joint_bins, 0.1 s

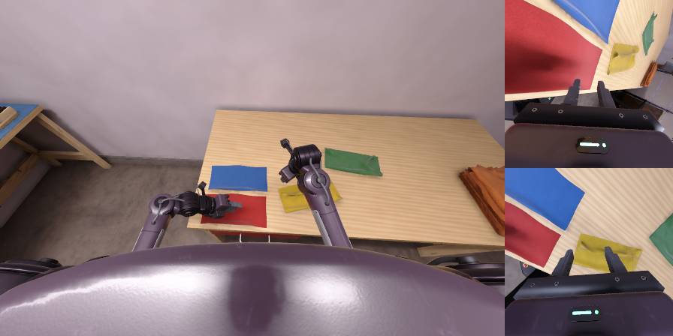R joints -4 6 -15 115 4 -95 -23, 459 -153 992, 26 0 -97, 55 -82 15, 60. L joints -15 14 -1 102 -71 -31 91, 354 70 900, 18 -68 -71, 19 -68 70, 32. Torso joints 892. Base. Head 0 58. Camera 123 0 1588, 53 0 -85, 0 -100 0

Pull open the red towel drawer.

128 128 128 128 128 128 128 139 128 128 128 128 128 128 128 75 128 127 125 131 128 128
